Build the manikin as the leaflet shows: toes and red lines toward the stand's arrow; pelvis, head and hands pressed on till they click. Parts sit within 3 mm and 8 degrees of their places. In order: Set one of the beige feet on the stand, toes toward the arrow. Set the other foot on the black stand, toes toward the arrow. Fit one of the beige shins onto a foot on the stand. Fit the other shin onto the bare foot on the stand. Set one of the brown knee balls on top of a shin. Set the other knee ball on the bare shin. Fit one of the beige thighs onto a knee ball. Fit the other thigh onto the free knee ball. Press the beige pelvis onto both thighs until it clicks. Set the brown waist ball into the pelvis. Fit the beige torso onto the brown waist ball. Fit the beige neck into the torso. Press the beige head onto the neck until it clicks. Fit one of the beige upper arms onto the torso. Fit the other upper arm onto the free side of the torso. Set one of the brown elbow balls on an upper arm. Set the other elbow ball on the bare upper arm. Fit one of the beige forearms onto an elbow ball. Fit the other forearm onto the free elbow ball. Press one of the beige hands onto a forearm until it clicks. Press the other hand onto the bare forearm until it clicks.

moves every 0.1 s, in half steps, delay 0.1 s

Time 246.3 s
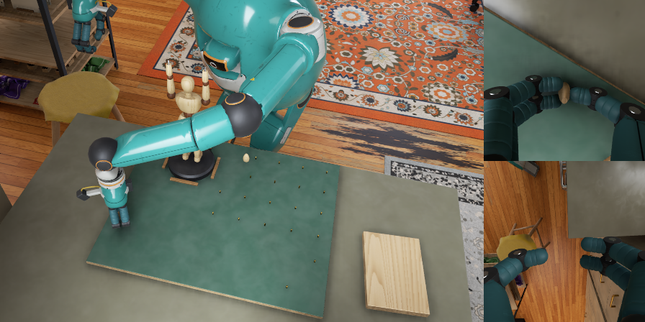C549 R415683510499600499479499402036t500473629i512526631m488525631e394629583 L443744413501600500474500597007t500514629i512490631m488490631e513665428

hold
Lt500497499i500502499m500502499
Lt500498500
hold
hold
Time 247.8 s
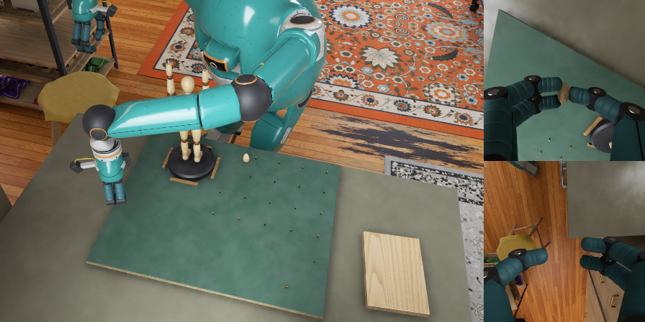C549 R415683510499600499479499402036t500473629i512526631m488525631e394629583 L445716415501600499482501598006t500512629i512490630m488489630e519648426

L535404530500512500500e540442500
L541408533499512498500
L546412540499512498500t500497499i500503499m500503499
L551418544500512500500
L554420547500514500500
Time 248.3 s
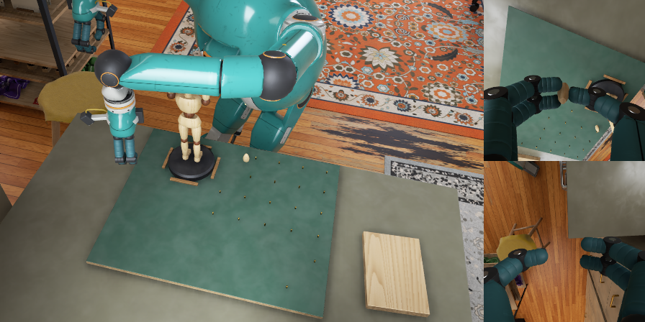C549 R415683510499600499479499402036t500473629i512526631m488525631e394629583 L454693423500600498493502600005t500512629i512490630m488489630e529636426

L557426548499514498500t500496498i500504498m500504498
L559428551499512498500
L561428555499512498500e546462511
L562432554499512498500e546464513
L562436554501512497500e546472511
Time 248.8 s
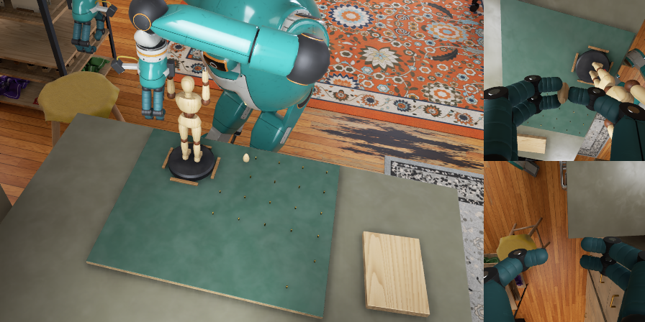C549 R415683510499600499479499402036t500473629i512526631m488525631e394629583 L470671437500600497505504600005t500512629i512490631m488489631e543626427

L565440555501512497500e544476512
L566442557500514500500e542478513
L562452554500512500500e539482512
L555466549501510497500e532484511
L540488536501508497500
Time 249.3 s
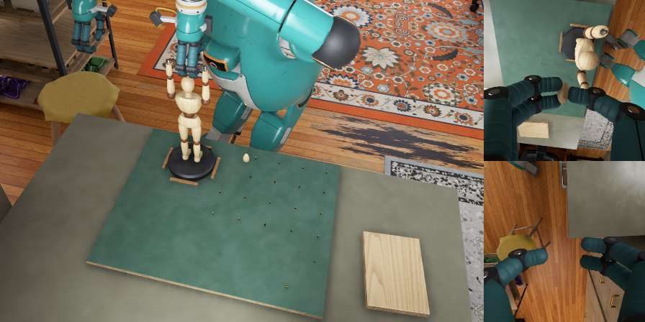C549 R415683510499600499479499402036t500473629i512526631m488525631e394629583 L490654453499600496518505598005t500512629i512490631m488490631e557619431

L524506522499508498500
L512508510
hold
L500500500502500499500
hold
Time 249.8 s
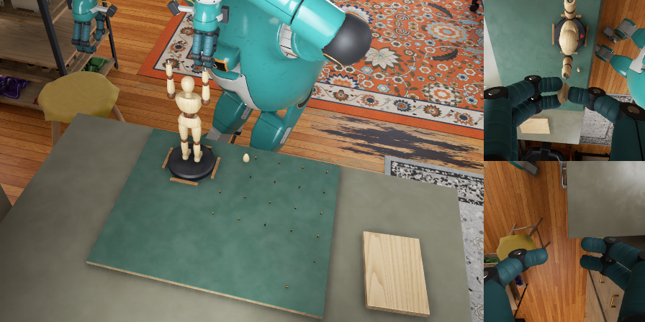C549 R415683510499600499479499402036t500473629i512526631m488525631e394629583 L495654458500600495522505597005t500512629i512490631m488490631e559619431

hold
L496502502501498502500
L495504503
L495508503499498503500
L495510503
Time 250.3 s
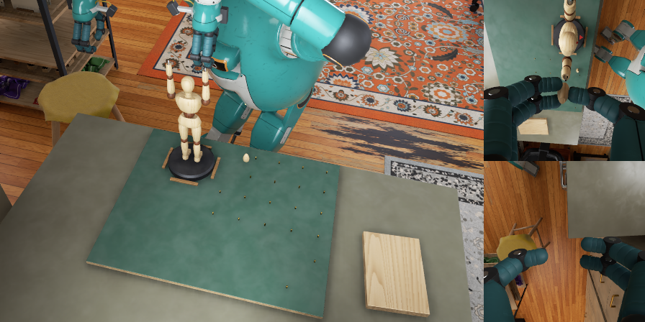C549 R415683510499600499479499402036t500473629i512526631m488525631e394629583 L494655458499600496521504598005t500512629i512490631m488490631e559619431

L496508502498498501500
L496508502
L498508501
L500508500
L500506500
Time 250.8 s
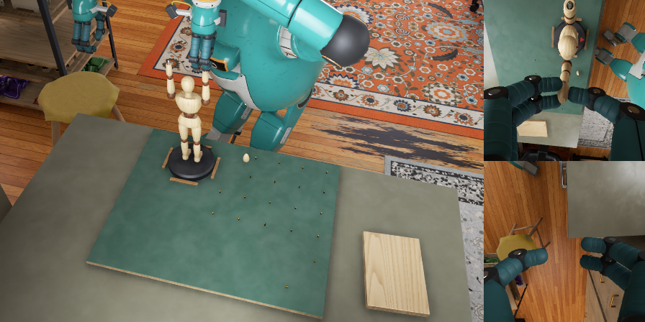C549 R415683510499600499479499402036t500473629i512526631m488525631e394629583 L493657458498600495520505598005t500512629i512490631m488490631e559620431

L500508500
L500510500
L500510500
L500508500
hold
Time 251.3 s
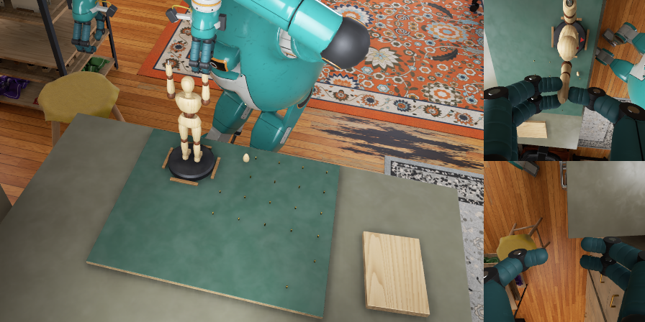C549 R415683510499600499479499402036t500473629i512526631m488525631e394629583 L493660458498600495520505598005t500512629i512490631m488490631e559620430

hold
L500502500i500505497m500505498
L500506500t500492496i500509495m500509495
L500510500t500487492i500513492m500512492
L500512500
L497512499
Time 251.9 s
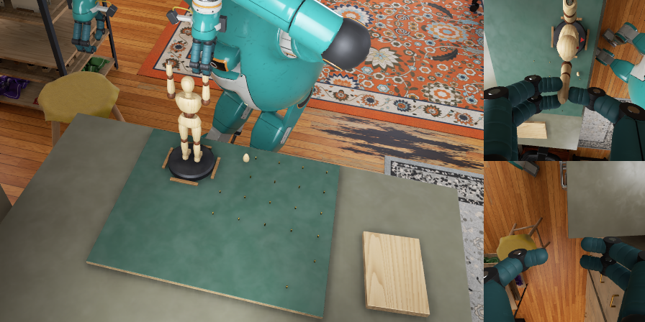C549 R415683510499600499479499402036t500473629i512526631m488525631e395629583 L494660458498600495520505598005t500512629i512490630m488490630e559621430

L497514499500500500500
Lm500513493
L497516499
hold
hold
L497500499
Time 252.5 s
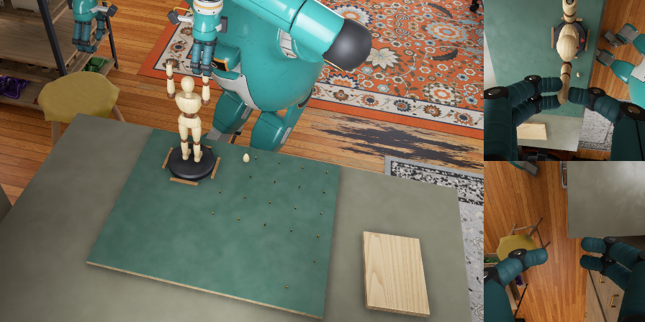C549 R415683510499600499479499402036t500473629i512526631m488525631e394629583 L494661459497600495520506598005t500512628i512490630m488489630e560621430

hold
L497504499t500486491i500512493
hold
hold
hold
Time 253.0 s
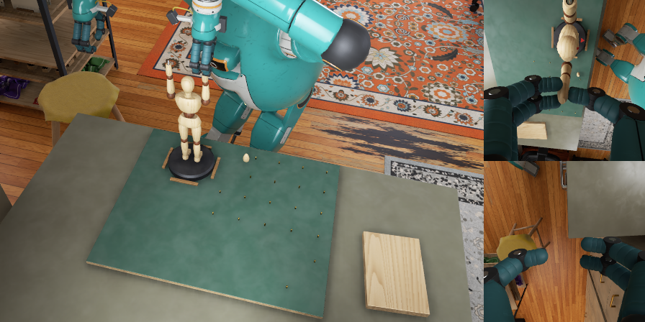C549 R415683510499600499479499402036t500473629i512526631m488525631e394629583 L493661458498600495520506598005t500512629i512490630m488490630e559621430

hold
L500500500
L500498500
L498496501
hold
L500496500
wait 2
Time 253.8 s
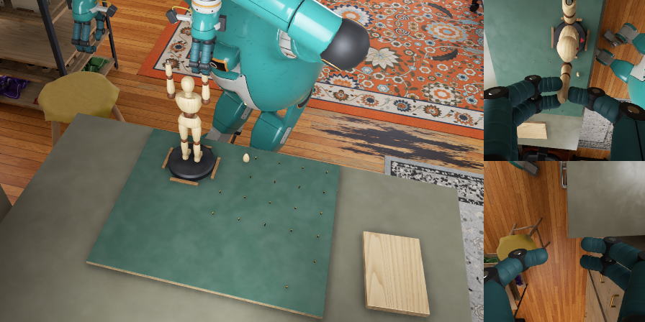C549 R415683510499600499479499402036t500473629i512526631m488525631e394629583 L493660458498600495520505598004t500511629i512490631m488490631e559621430

R504484500t500505500i500495500m500496500 L500498500t500490493i500510494m500510494
R512468501m500495500 L500500500t500496498i500503498m500504498
R536468505t500505500i500494500m500495500 Lt500501500i500499500m500499500
R560476508500502500500i500494500m500495500 L502498499t500502500i500498500m500498500
R583492510t500502500m500495500 L502494499t500504500i500496500m500496500
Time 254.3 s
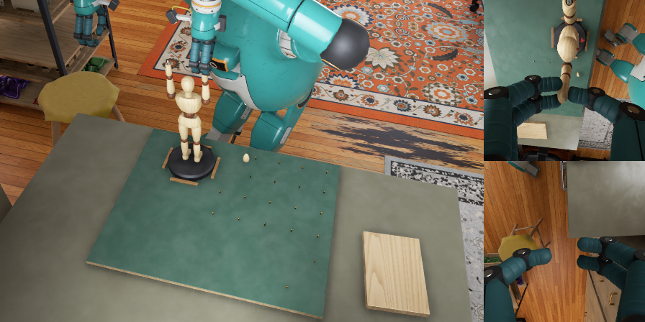C549 R420678511499600499478499402025t500478629i512520631m488520631e396626581 L493660458498600495520506598006t500512629i512489631m488489631e559621430

R594510509t500502500 L500492500t500505500i500495500m500495500
R598522505t500503500m500498500e516474456 L500486500t500507500i500492500m500492500
R598528500502502499500t500500499i500498499 L502476499
R598532494t500503498i500496498m500497498 L505460493
R594536487t500501500i500499500m500499500 L512456483
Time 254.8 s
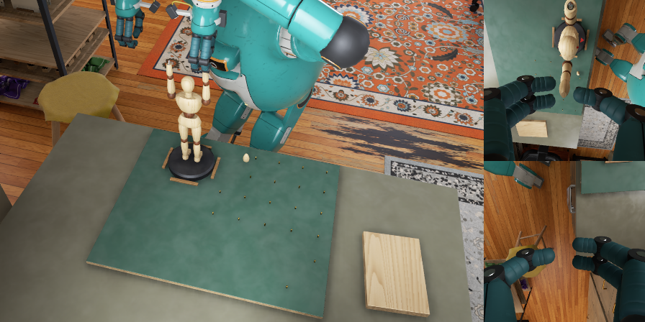C549 R447682511498600499477499403018t500481629i512516631m488516631e401619567 L493655458498600495520505598022t500520629i512481631m488481631e559619431

R593538481499502498500t500503499i500498499m500498499 L530482456502500499500
R590540475t500501501i500502501m500502501e545484411 L549514431
R588542470t500500501e551488410 L557536421502500499500e573538495
R588542465499502498500e557496407 L555544422502500499500
R583544461e562502409 L552550425502500499500
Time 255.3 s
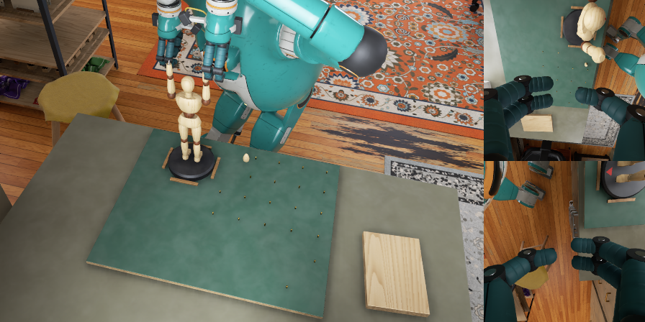C549 R470692505498600499476498403016t500483629i512516630m488516630e410616546 L503655445498600496520504598024t500521629i512480631m488480631e570625430

R578546455499502498500e565510414 L551554428
R576546451e569518419 L550556426502500499500
R574546448e570524425 L549560429
R571546445499502498500e571528431 L549562431502500499500
R570546443e570534439 L546566435
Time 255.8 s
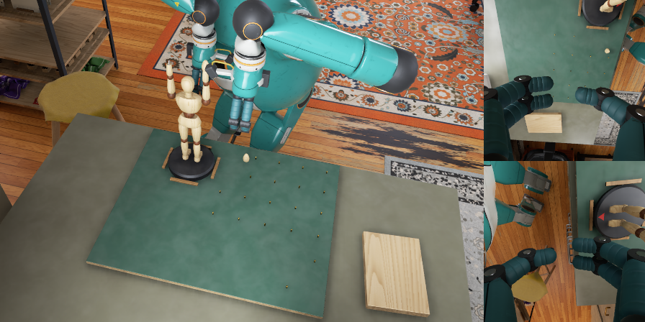C549 R494706490499600499475499403017t500483629i512516631m488517631e433621518 L518672422499600499520501598024t500521629i512480631m488480631e590637432

R565548441e568542444 L541572439
R563550438e571544449 L540576445501500497500
R560548437 L530572456
R559552439500502500500 L521572470
R550550448 L511558486
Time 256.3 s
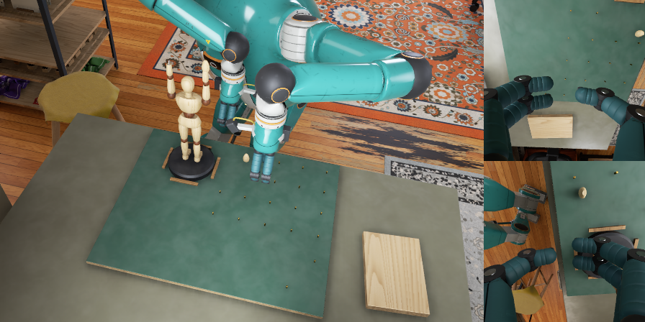C549 R512720474499600499474499404017t500483629i512516631m488517631e453634504 L529692408501600501521499598024t500521629i512480631m488480631e597641435

R543546456 L504542496
R528538471 L501520497
R517532485 L500506500
R506518495
R502506499
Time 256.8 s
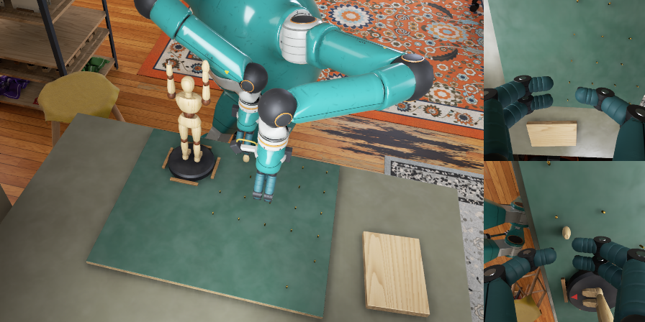C549 R520730465499600500473499404017t500483629i512516631m488517631e461643500 L530700406501600500521500598024t500521629i512480631m488480631e598642435

Re501494502
hold
hold
R500510500
R500522500499498498500
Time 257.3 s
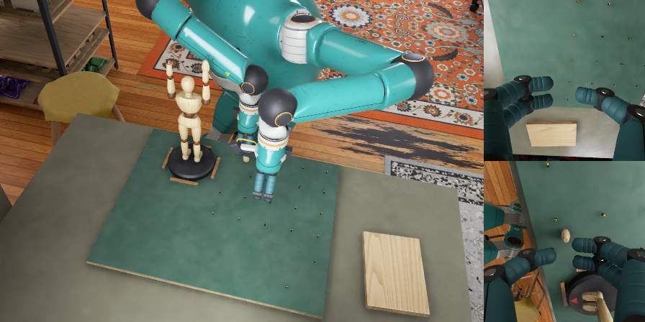C549 R521731465499600499473499404017t500483629i512516631m488517631e462643500 L530700407501600500521500598024t500521629i512480631m488480631e598642435

R500532500
R500536500
R502534499
R502532499500498500500
R500524500
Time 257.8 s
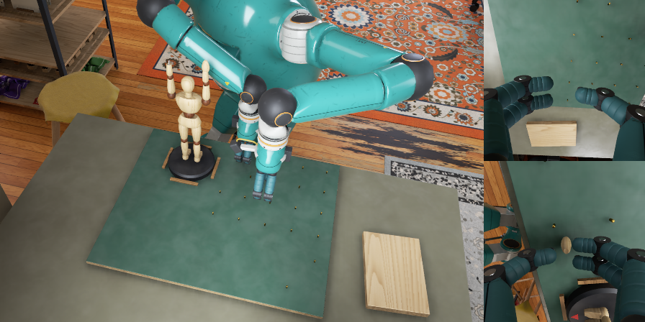C549 R521740465500600499474499403017t500483629i512516631m488517631e462649499 L530700407501600500521500598024t500521629i512480631m488480631e598642435

R500516500
R500510500
Re503496501
hold
hold
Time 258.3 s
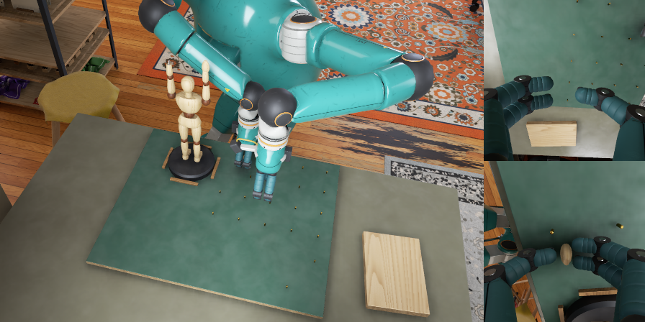C549 R521743465500600499475499403017t500483629i512516631m488517631e463650499 L530700407501600500521500598024t500521629i512480631m488480631e598642435

Rt500505500i500496500m500496500
Ri500495500m500495500
Rt500505500i500495500m500495500
Rt500503500i500495500m500495500
Rt500503500i500495500m500495500
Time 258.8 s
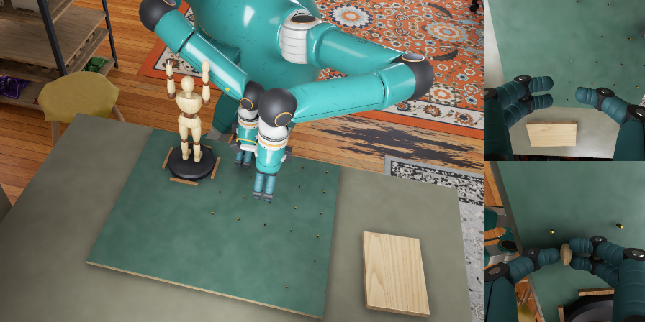C549 R521743465500600499475499403007t500488629i512512631m488512631e463650499 L530700407501600500521500598024t500521629i512480631m488480631e598642435

Rt500499500i500499500m500499500
Rt500501498i500499498m500498498
Rt500503497i500497497m500497497
hold
Rt500504498m500496498
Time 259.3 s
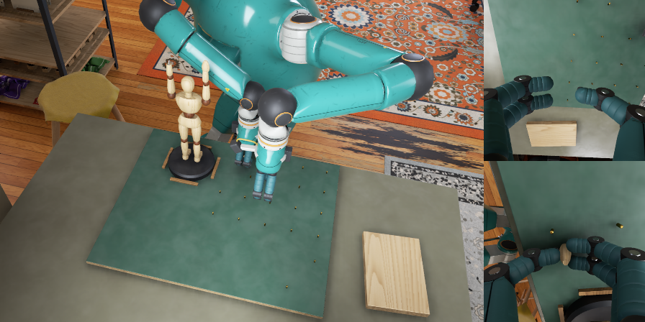C549 R521743465500600499475499403006t500488629i512510630m488511630e463650499 L530700407501600500521500598024t500521629i512480631m488480631e598642435

hold
hold
R500494500
R500488500
R496478500
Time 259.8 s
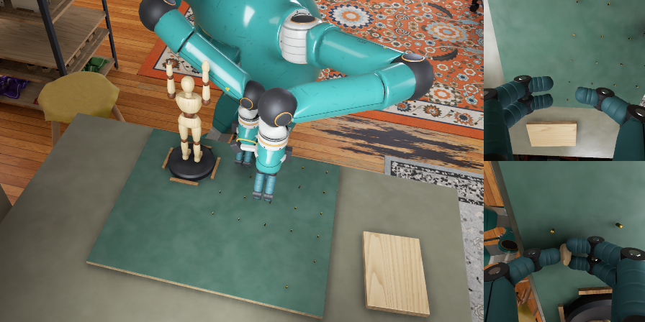C549 R521742465500600499475499403005t500488629i512510630m488511631e463649499 L530700407501600500521500598024t500521629i512480631m488480631e598642435

R489466505
R479448512
R472434520e464444518
R465424528
R459416534500498500500
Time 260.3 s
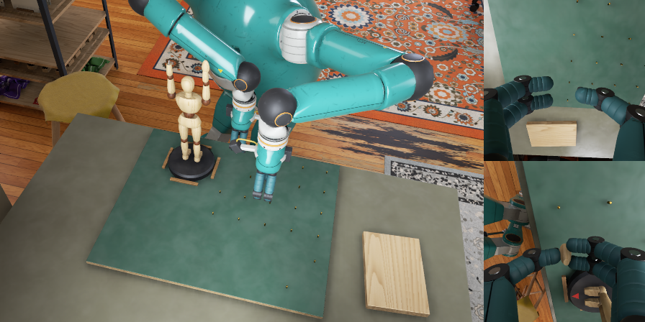C549 R515726469500600498475498403005t500488629i512510630m488511631e454637503 L530700407501600500521500598024t500521629i512480631m488480631e598642435

R457412535
R454410534501500502500e451440540
R454412529499500503500e453440545
R455410527e454448547
R455410522e454456547
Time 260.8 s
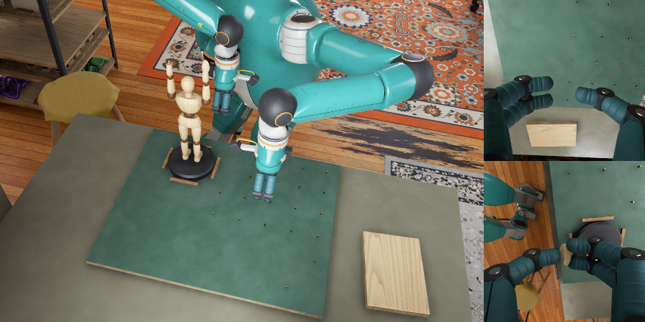C549 R502702478499600497476497403005t500488629i512510630m488511631e440621515 L530700407501600500521500598024t500521629i512480631m488480631e598642435

R453408517501498502500e457462548
R453408510e463466547
R453408503e469470545
R453408494500498500500e477472540
R453410486
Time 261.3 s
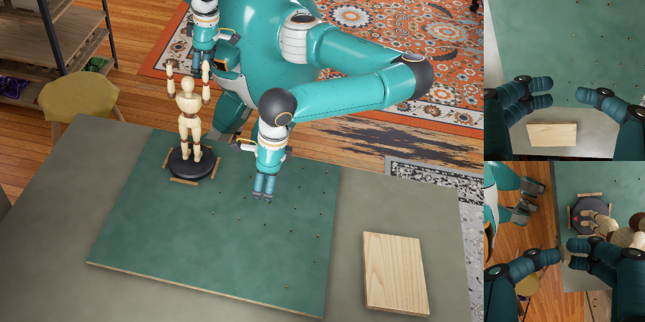C549 R489676481499600496477496403005t500488629i512510630m488511631e430612528 L530700407501600500521500598024t500521629i512480631m488480631e598642435

R453412477
R453414468499500503500
R454418456
R455430446498498501500
R458452443e522496487
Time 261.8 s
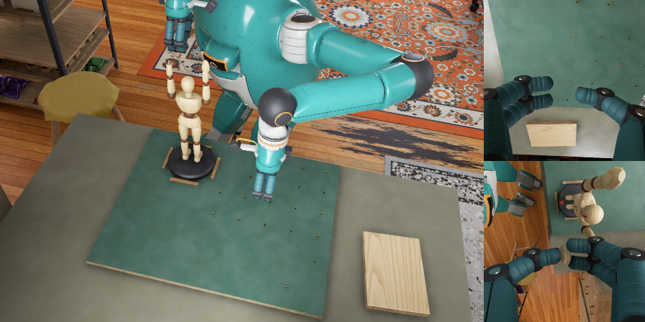C549 R476653471499600496478496403005t500488629i512510630m488511631e430609530 L530700407501600500521500598024t500521629i512480631m488480631e598642435

R464478446
R478506464499500503500
R490526485
R496520497
R498508501498500501500
